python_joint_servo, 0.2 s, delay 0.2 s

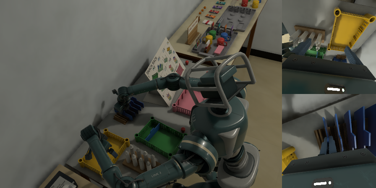R joints 83 -1 -91 39 -105 73 47, 652 -32 44, 26 -2 -97, -8 -100 0, 4. L joints 101 61 -91 89 -71 93 -65, 478 316 197, -3 -26 -97, 100 -8 -1, 110. Torso joints 262. Base. Camera -150 789 1291, 43 -57 -70, -85 -52 -10
right.servo_j([1.445, -0.013, -1.582, 0.684, -1.834, 1.283, 0.815])
right.gripper.move(0.004)
left.servo_j([1.769, 1.072, -1.589, 1.555, -1.235, 1.626, -1.131])
left.gripper.move(0.110)
torso.move(0.262)
base.move(0.000, 0.000, 0.000)

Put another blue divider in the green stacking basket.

right.servo_j([1.481, 0.003, -1.571, 0.720, -1.822, 1.321, 0.820])
right.gripper.move(0.000)
left.servo_j([1.769, 1.073, -1.589, 1.557, -1.235, 1.626, -1.131])
